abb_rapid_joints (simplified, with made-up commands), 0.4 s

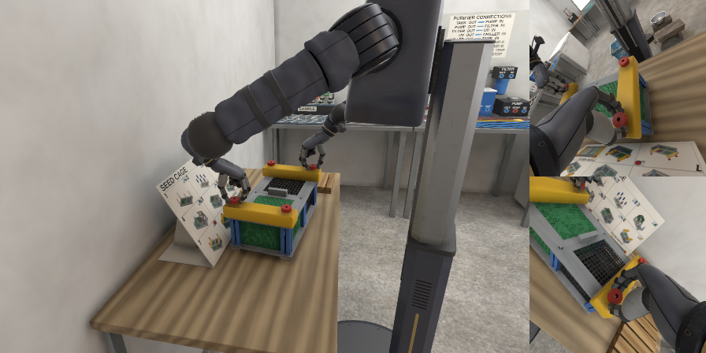R joints -9 69 -43 130 9 -41 47, 315 -235 183, -1 0 -100, 90 44 -1, 24, tips 14 27 124, 24 66 125, 7 66 126, -10 42 56, -22 42 51. L joints 57 29 -81 74 100 -84 -108, 444 123 183, 1 0 -100, 84 54 0, 24, tips 15 -26 124, 24 -65 125, 6 -66 125, -10 -42 56, -22 -42 51. Torso joints 909. Base. Camera -69 875 647, 43 -81 -40, -89 -46 -3
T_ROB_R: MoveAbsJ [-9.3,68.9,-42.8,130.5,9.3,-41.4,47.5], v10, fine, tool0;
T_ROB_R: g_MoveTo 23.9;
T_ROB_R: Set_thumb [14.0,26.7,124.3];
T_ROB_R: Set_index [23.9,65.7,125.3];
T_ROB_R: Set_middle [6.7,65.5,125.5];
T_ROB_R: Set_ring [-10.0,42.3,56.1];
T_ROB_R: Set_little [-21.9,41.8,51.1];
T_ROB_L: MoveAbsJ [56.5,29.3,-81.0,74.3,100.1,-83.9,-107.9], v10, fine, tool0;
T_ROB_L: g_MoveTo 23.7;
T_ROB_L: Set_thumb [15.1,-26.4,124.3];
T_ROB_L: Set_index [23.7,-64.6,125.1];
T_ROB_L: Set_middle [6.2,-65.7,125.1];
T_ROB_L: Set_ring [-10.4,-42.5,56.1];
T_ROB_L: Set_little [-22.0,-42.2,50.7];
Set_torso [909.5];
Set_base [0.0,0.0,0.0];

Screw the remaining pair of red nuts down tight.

T_ROB_R: MoveAbsJ [-18.0,43.1,-34.3,133.6,-14.4,-81.3,75.2], v300, fine, tool0;
T_ROB_R: g_MoveTo 9.0;
T_ROB_R: Set_thumb [17.5,37.7,121.9];
T_ROB_R: Set_index [22.6,58.5,123.6];
T_ROB_R: Set_middle [6.3,60.3,123.1];
T_ROB_R: Set_ring [-10.4,41.7,56.5];
T_ROB_R: Set_little [-21.5,41.9,51.3];
T_ROB_L: MoveAbsJ [64.7,17.2,-95.0,68.7,92.5,-100.0,-144.3], v150, fine, tool0;
T_ROB_L: g_MoveTo 8.9;
T_ROB_L: Set_thumb [14.4,-38.2,121.4];
T_ROB_L: Set_index [22.7,-58.8,124.3];
T_ROB_L: Set_middle [6.0,-59.5,123.2];
T_ROB_L: Set_ring [-10.6,-42.7,56.0];
T_ROB_L: Set_little [-21.6,-42.2,50.6];
Set_torso [908.5];
